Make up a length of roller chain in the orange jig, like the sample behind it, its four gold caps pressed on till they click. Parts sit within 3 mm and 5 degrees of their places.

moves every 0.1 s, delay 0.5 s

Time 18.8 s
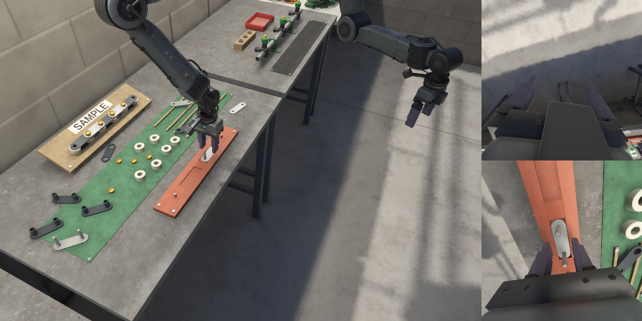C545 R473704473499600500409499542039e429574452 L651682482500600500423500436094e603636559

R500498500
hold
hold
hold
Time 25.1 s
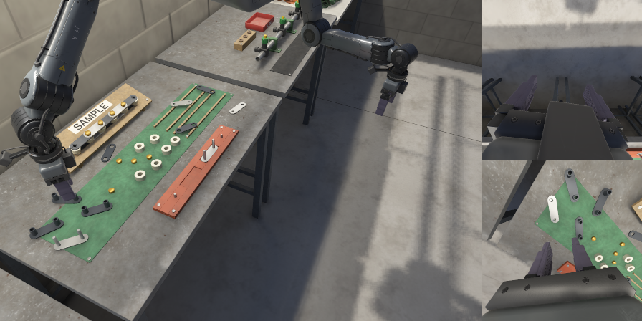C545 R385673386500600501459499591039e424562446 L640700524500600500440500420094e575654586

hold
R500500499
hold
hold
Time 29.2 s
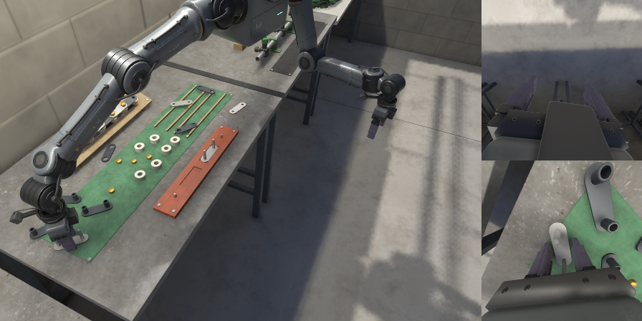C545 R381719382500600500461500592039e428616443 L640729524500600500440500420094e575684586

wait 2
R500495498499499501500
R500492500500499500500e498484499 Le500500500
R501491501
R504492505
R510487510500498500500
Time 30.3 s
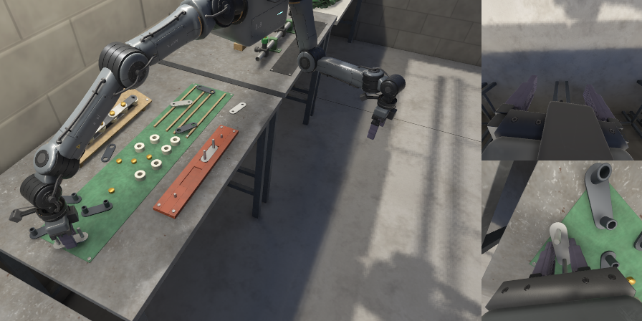C545 R381716382500600500461500592029e427609443 L640729524500600500440500420094e575684586

R540500530500489500500
R540500531501489499500
R540500530501489499500
R540500530500489499500
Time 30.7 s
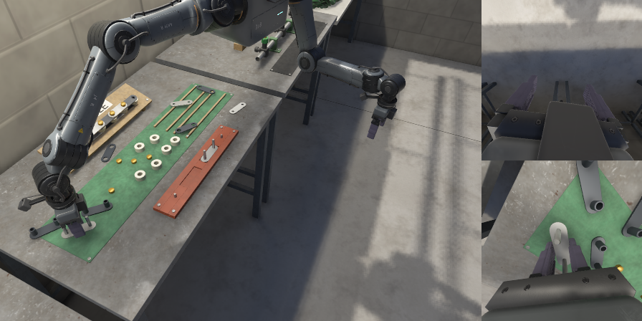C545 R391710390500600500453500588029e421592448 L640729524500600500440500420094e575684586

R540500530500489500500
R540500530500489500500
R540500530501489499500
R539500530501489499500
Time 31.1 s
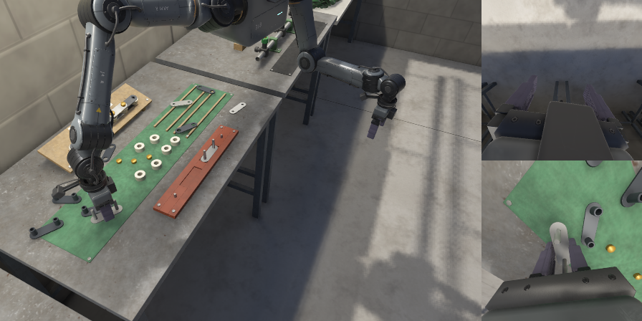C545 R410709405499600500437499577029e419581454 L640729524500600500440500420094e575684586

R539500531500489500500
R540500530500489500500e499499501
R539501530501489500500
R539501529500489500500
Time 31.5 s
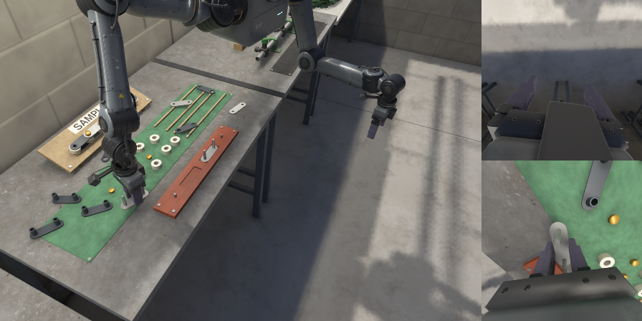C545 R425710417499600500426500567029e420574457 L640729524500600500440500420094e575684586

R538501529500491500500
R534502525500494499500
R522507517501496499500
R511511509
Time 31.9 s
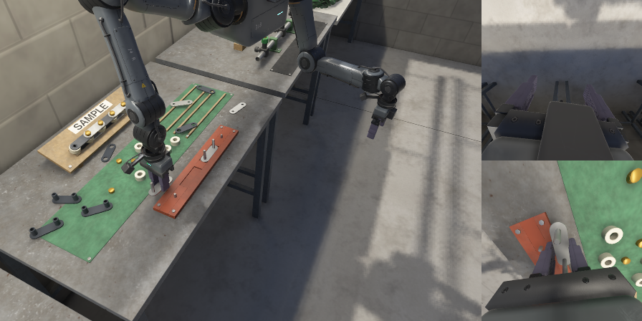C545 R443710431499600500415499553029e420573457 L640729524500600500440500420094e575683586

R504509503500500500500
R500505500
hold
R500501500
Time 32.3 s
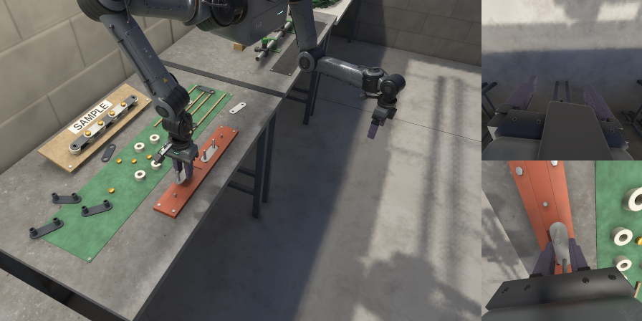C545 R458712444500600500409500542029e421577454 L640729524500600500440500420094e575683586

hold
hold
hold
R500501499
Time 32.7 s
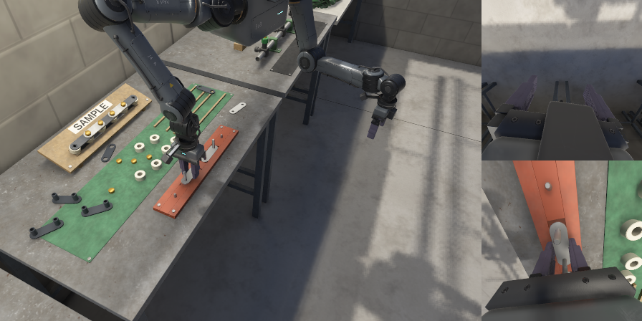C545 R459714445500600500409500542029e422580452 L640729524500600500440500420094e575683586

R501502499
R501503499
R501503499
R500502500
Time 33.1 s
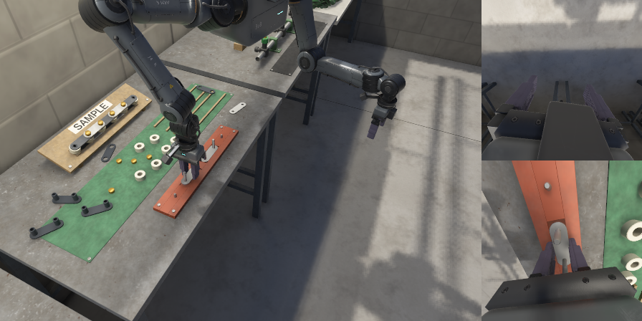C545 R459715445500600500409500542029e422580452 L640729524500600500440500420094e575683586

hold
hold
hold
hold
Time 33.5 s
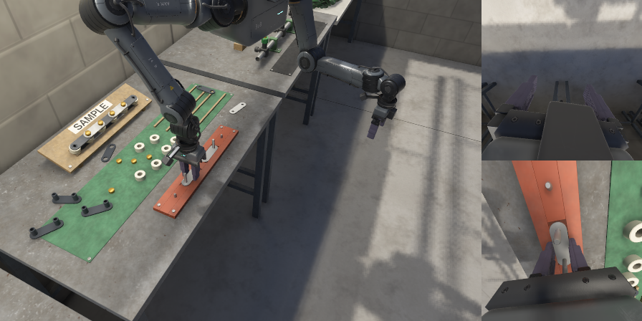C545 R460716444500600500409500542029e422582451 L640729524500600500440500420094e575683586

hold
hold
R500501500500500500510
hold
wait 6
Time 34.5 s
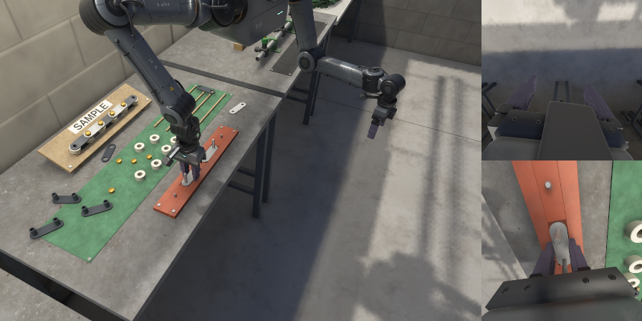C545 R460716444500600500409500542032e422582451 L640729524500600500440500420094e575683586

R498493501
R498484501
R500471499
R501460499e495471523
R500457500e495469527
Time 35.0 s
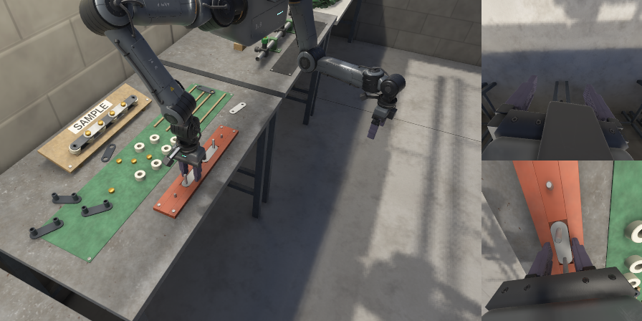C545 R460716444500600500409500542039e422582451 L640729524500600500440500420094e575683586

R500461501e497472526
R500471501
R500483500
R501492500
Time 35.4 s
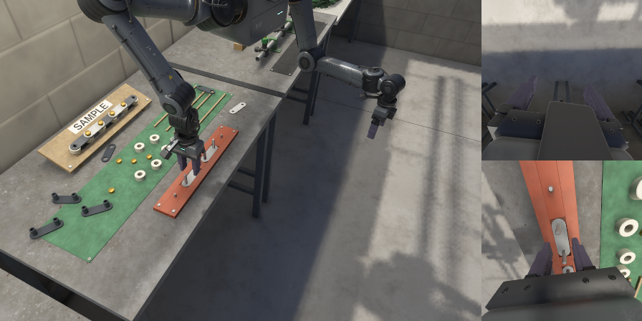C545 R460701444500600500409500542039e420572457 L640729524500600500440500420094e575683586

hold
hold
hold
B496499497
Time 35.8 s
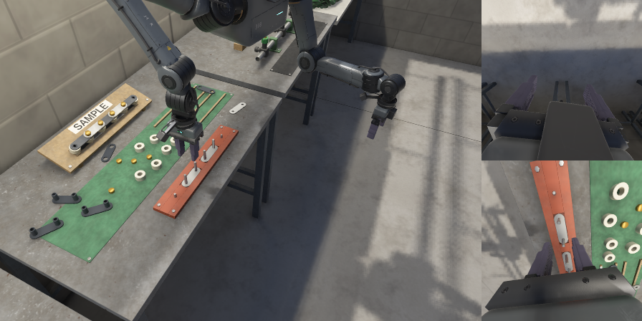C545 R460691445500600500409500542039e419562466 L640729524500600500440500420094e575684586

B485497488
B474494480
B472494478
B481496485
R503500499500500500500
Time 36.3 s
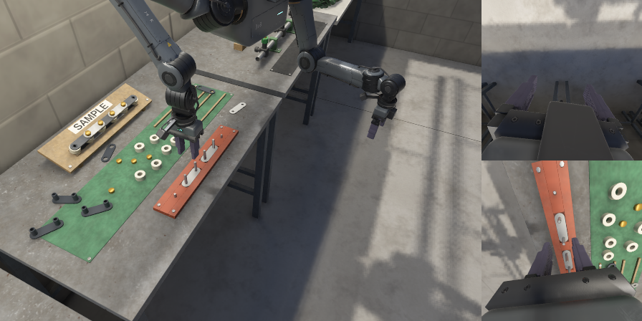C545 R460690445500600500409500542039e418562467 L640729524500600500440500420094e575684586

hold
hold
hold
hold
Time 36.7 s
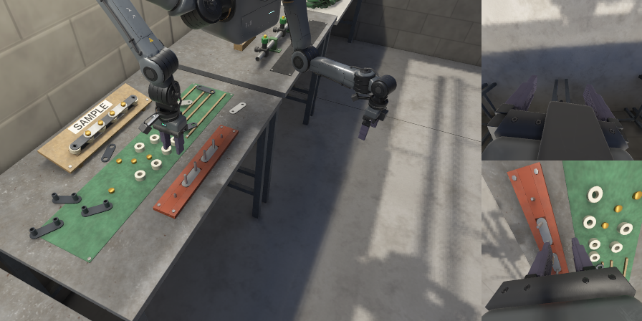C545 R441690453499600500412499547039e403562477 L626730521499600500435500424094e566684587

hold
hold
hold
hold
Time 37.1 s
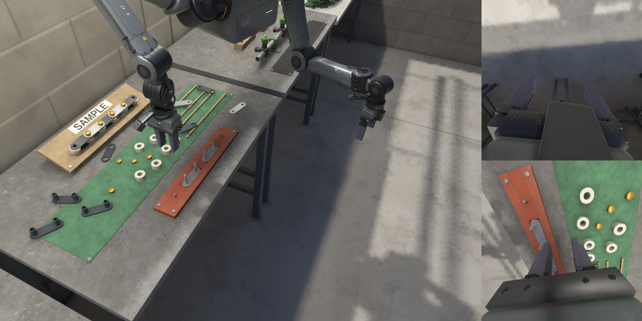C545 R443690452500600500412499547039e404562477 L628729521500600500435500424094e567684587

R492501495
R483503488500501500500
R471505480500503500500
R462507473500505501500
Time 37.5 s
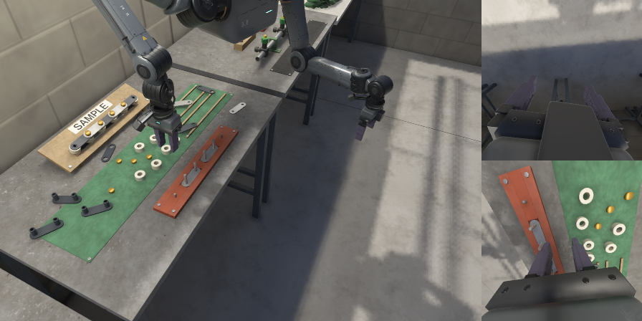C545 R443690452499600500412499547039e404562477 L628729521500600500435500424094e567684587

R457508470500507501500
R456508470500507501500
R456508470500507501500
R457508470499507501500
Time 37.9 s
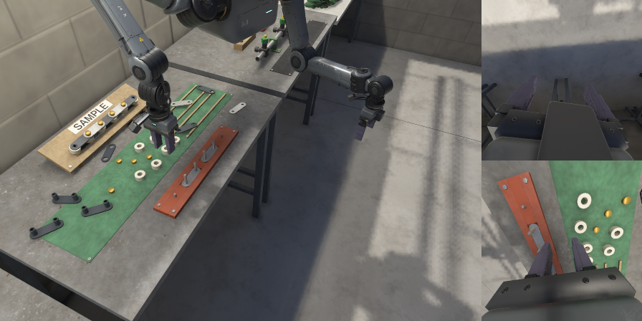C545 R438691449500600500412499548039e403562477 L628729521500600500435500424094e567684587

R457508470499507501500
R457508470499508501500
R456508470500508501500
R456508470500507501500
